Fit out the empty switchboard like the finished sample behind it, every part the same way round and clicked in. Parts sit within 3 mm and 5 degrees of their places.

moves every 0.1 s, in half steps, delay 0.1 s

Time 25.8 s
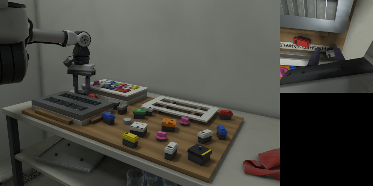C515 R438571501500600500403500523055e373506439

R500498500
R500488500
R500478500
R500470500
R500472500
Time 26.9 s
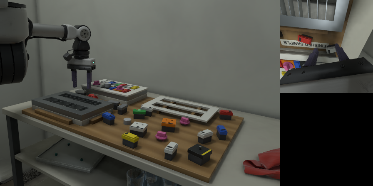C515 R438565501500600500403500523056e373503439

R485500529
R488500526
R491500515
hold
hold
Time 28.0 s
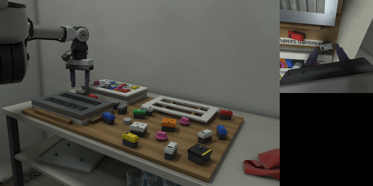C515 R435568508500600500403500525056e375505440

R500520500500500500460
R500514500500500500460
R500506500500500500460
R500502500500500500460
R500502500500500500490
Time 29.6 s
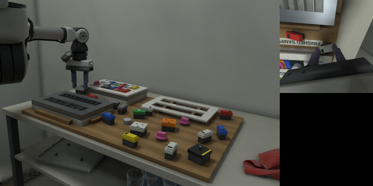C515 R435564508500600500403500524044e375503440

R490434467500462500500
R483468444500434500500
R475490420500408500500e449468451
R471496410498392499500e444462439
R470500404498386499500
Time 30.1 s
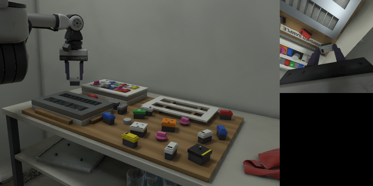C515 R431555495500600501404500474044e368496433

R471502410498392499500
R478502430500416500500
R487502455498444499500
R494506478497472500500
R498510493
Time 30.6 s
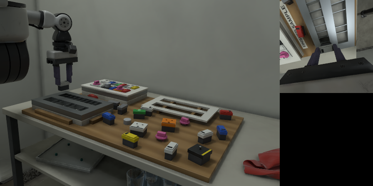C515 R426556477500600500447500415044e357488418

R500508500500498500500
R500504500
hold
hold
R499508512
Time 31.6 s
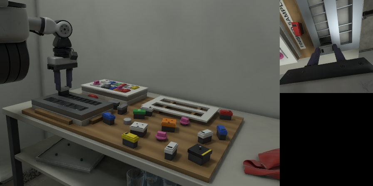C515 R425562480500600500447500415044e358491420

R502530501
R500532500
R500530500
R500532500
hold
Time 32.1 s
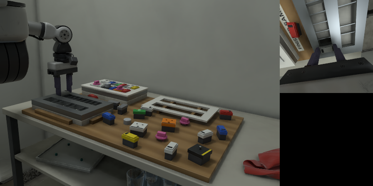C515 R425566480500600501447501415044e358493421

hold
R500514500499500502510
R500504500
R500502500
hold
R500500500
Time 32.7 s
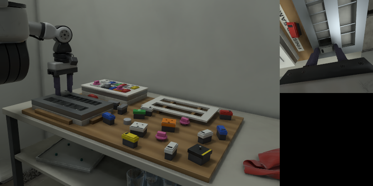C515 R425566480500600500447500415054e358493421

hold
hold
hold
R500486500
R503474500500500500503
R515474497500506500500
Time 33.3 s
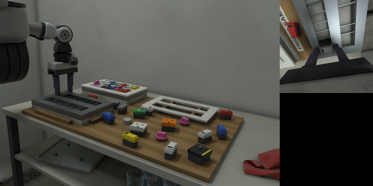C515 R425564480500600500447500415054e358491421

R533488490500516500500
R567496481500532500500
R599500473500546500500
R620500466500556500500
R626500464498560499500
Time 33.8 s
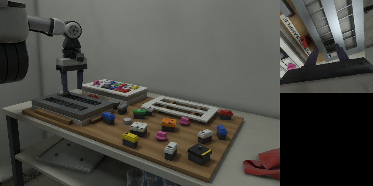C515 R438562477500600500431500428057e363491427

R629500463498560499500
R631500464500560500500
R631500464501562498500
R631500464501562498500
R629500463500562500500
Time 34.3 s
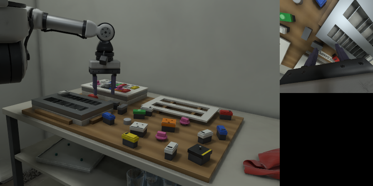C515 R474562467500600500402500479057e390493446

R629500463500560500500
R625500465498558499500
R614502467498552499500
R584506476501540498500
R552510485501526498500
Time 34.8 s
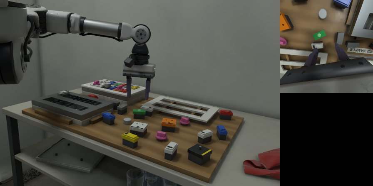C515 R503562459500600499403500525057e413496454

R524516496
R508518499
hold
R498504499
hold
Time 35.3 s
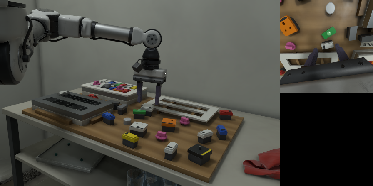C515 R510565457500600500407500536057e420498455

hold
R498512503
R495524506
R496528505
R499526502500500500460
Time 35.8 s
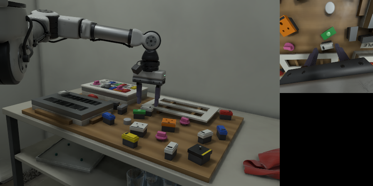C515 R509568458500600500407500536057e419500455

R500516500500500500460
R500508500500500500460
R500502500500498500460
R500502500500500500490
R500502500500500500490
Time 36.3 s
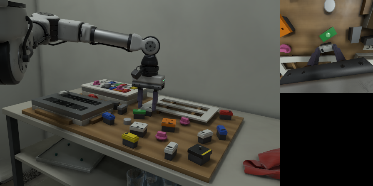C515 R509571458500600500406500535044e420501456

R500502500500500500490
hold
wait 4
R500486500
R499468502
R496436502500498500500
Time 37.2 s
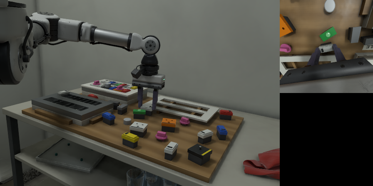C515 R509569458500600500406500535044e420501456

R488420503500494500500
R463434509500482500500
R432464516500466500500
R399488526500450500500
R378496530499440502500
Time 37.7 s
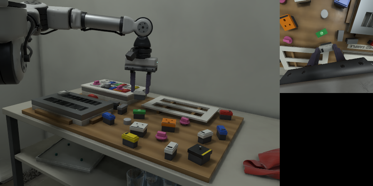C515 R500556460501600500402501519044e412493453

R369500533499436502500
R368500534500436500500
R368500534500434500500
R366500533499434502500
R367500531499434502500
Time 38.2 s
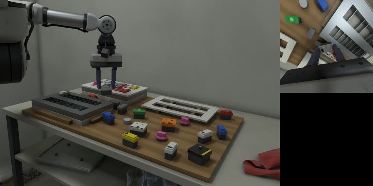C515 R466555468501600500407501463044e383490442

R369500533499436502500e417484428
R373500531500438500500
R383500531502442501500
R412500523502456501500
R445502516499472502500
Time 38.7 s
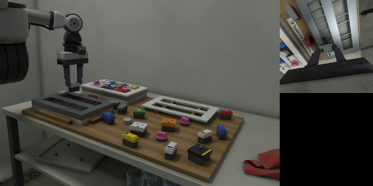C515 R434555476500600500440501420044e362488424

R475506506
R493510502500496500500
R500508500
hold
hold
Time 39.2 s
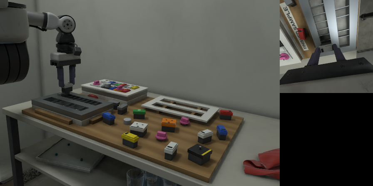C515 R429557477500600500447500415044e359488421

R503510500
R503518500
R502526501
R502528501
R500530500
R500528500
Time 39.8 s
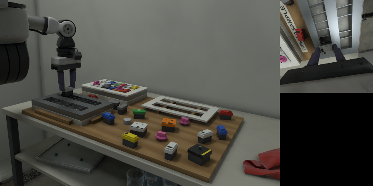C515 R430561477500600500447500415044e359490422

R502530501
R502532501
R502530501
R502532501
hold
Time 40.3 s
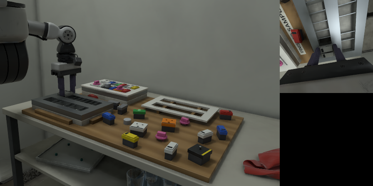C515 R429566477500600501447500415044e359492423

hold
R500514500500500500510
R500504500
R502500501
R502496501
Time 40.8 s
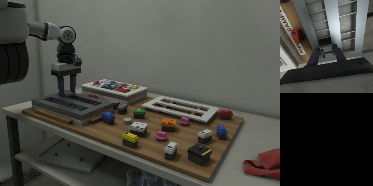C515 R430567477500600500447500415054e359492422

hold
hold
R500500500
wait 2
R500484500
R501472498500500500503
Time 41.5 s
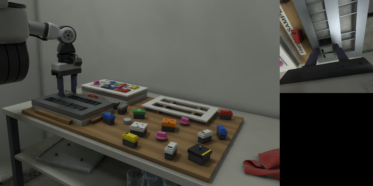C515 R430566477500600501447501415054e359492422

R508474493500494500500
R520488480500484500500
R547498455500460500500
R574500431500438500500e523488520
R593500412500420500500e530500533
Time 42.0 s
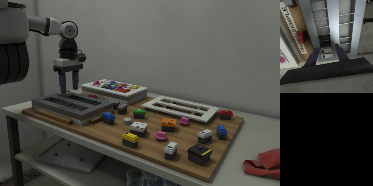C515 R434562473500600501459501409057e361488422

R602500404500414500500
R604500401498410499500
R605500399498408499500
R603500403500410500500e579504561
R597502410500416500500e579536568
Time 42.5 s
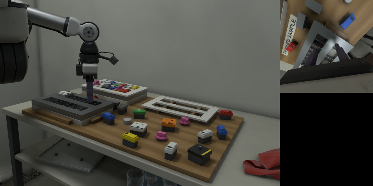C515 R460562449500600500531500405057e374482432

R575506432498436499500e568528552
R550508455498456499500e552502530
R523514477500478500500
R508518493
R500514500500498500500
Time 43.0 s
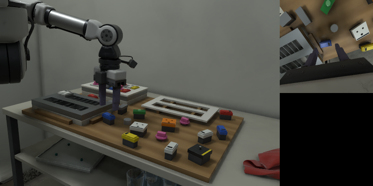C515 R477563434499600500572500431057e389486444

R500506500
hold
hold
R496512505
R495524506
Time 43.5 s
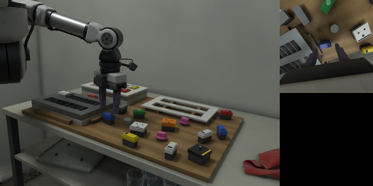C515 R477566434499600500573501431057e390487444

R496530505
R499526502500502500460
R500518500500502500460
R500508500500500500460
hold
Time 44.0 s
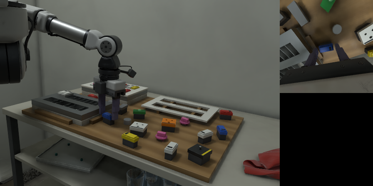C515 R476571435499600500572500431050e390489445

R500500500501500498460
R500500500501500498490
R500500500500500500490
R500500500500500500490
hold
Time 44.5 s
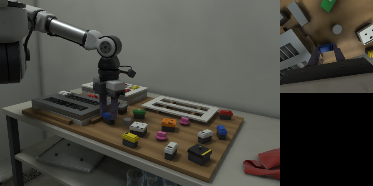C515 R476571435500600500572500431044e390489445

hold
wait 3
R500486500
R499470502
R498440503500498500500e487482487
R494422505499492502500e477502490
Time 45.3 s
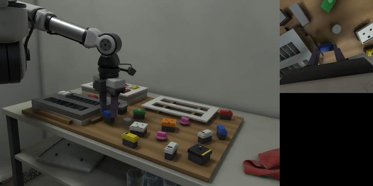C515 R476569435500600501572500431044e389488444

R480434520499474502500e464506485
R461462538500452500500e451498472
R439484559500424500500
R422494571500406500500
R415500578500396500500e430494446
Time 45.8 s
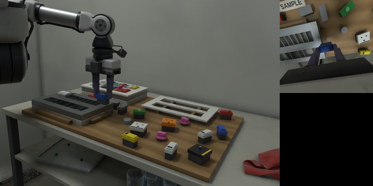C515 R469556442500600500590500457044e379487438

R414500582500394500500e437520457
R414500582499392502500e446520461
R415500581499394502500e459502461
R419500576502400501500e471486462
R426500569502410501500e479486471
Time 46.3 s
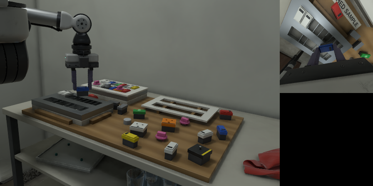C515 R444555464500600499583500555044e363487424

R445500551502434501500e489488481
R468502531502458501500e495494491
R487506513502480501500
R496510505
hold
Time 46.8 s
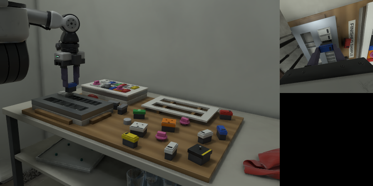C515 R434556473500600500552500585044e361486422

hold
hold
R502508501500502500500
R502518504500504500500
R502526504
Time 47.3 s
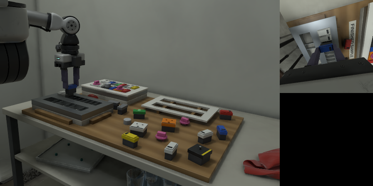C515 R434559474500600500553500585044e361487423

R502528501
R501530498
R501530498
R500528500
R500530500
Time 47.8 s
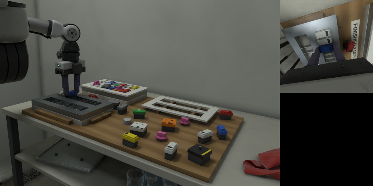C515 R434565474500600500554500584044e361490424

R500528500
R500530500
hold
hold
R500512500499500502510
R500504500
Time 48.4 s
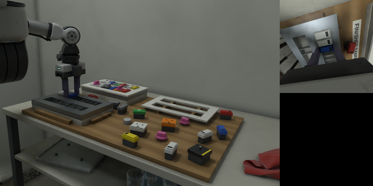C515 R434566474500600501554499584044e361491424

R500502500
hold
R500500500
hold
hold
